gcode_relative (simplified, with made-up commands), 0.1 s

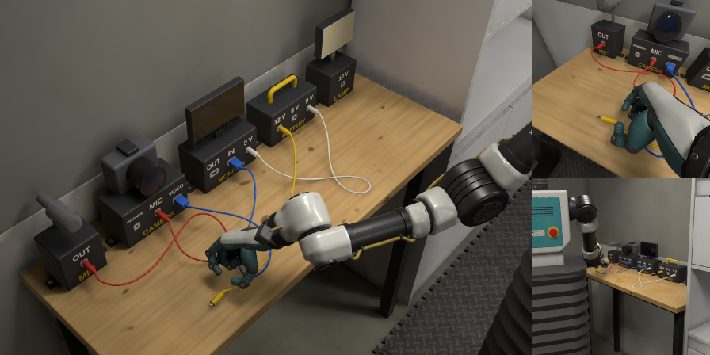R 642 -354 37, 43 23 -88, 48 -88 0, 12, tips 17 28 107, 17 66 108, 6 43 74, -10 40 66, -21 39 60. Base. Camera 881 344 1018, -30 -65 -69, -91 41 1

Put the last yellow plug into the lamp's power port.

G91 G1 X5.8 Y1.9 Z-8.0 A0.0 B0.0 C0.0 S11.9
